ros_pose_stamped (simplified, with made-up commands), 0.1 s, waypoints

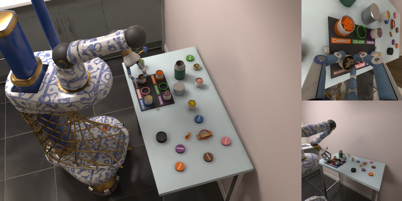R 366 155 792, 55 -34 -76, -14 -94 32, 33, tips 0 -27 147, 12 7 142, -26 20 147. Camera 634 -973 2139, -12 58 -80, 99 13 -6
pose: {position: {x: 0.3662, y: 0.1553, z: 0.7923}, orientation: {x: 0.939, y: -0.020, z: 0.296, w: 0.174}}
gripper: {position: 0.0335}
thumb: {thumb_x: 0.0000, thumb_y: -0.0273, thumb_z: 0.1470}
index: {index_x: 0.0120, index_y: 0.0071, index_z: 0.1419}
middle: {middle_x: -0.0263, middle_y: 0.0199, middle_z: 0.1472}

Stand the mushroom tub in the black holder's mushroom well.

pose: {position: {x: 0.3662, y: 0.1552, z: 0.8123}, orientation: {x: 0.939, y: -0.020, z: 0.296, w: 0.174}}
gripper: {position: 0.0558}
thumb: {thumb_x: 0.0000, thumb_y: -0.0386, thumb_z: 0.1466}
index: {index_x: 0.0289, index_y: 0.0166, index_z: 0.1453}
middle: {middle_x: -0.0371, middle_y: 0.0229, middle_z: 0.1468}
